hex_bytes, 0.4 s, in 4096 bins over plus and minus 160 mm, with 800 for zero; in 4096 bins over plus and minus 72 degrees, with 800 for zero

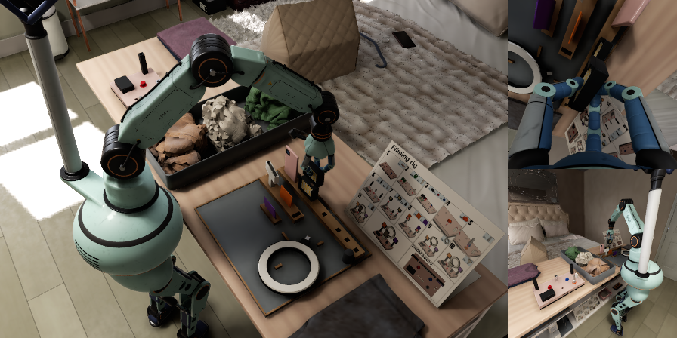R 192 1106 1008, 1 100 0, 85 -1 53, 13, tips 0 -22 147, 7 8 142, -6 8 143. Base. Camera 2098, 0 74 67, 100 1 0

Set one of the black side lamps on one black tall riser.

C856F16DA8058017F2FFF800800800800800800800800800800800800
